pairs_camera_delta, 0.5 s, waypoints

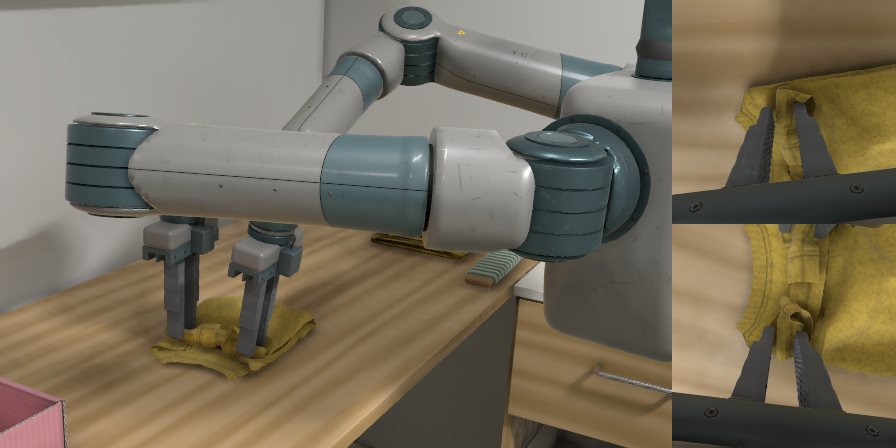R -120 167 1275, -19 92 35, 40 -26 88, 22. L -227 149 1320, -5 95 30, 39 -26 88, 23. Base. Camera 1372, 4 -96 -29

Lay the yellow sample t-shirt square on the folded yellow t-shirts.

R: position x=-9 y=+1 z=-21 | L: position x=-8 y=+2 z=-21 rotation rx=-0.1 ry=+0.0 rz=+0.1 | base forward=+0 left=+0 turn_left=+0.0
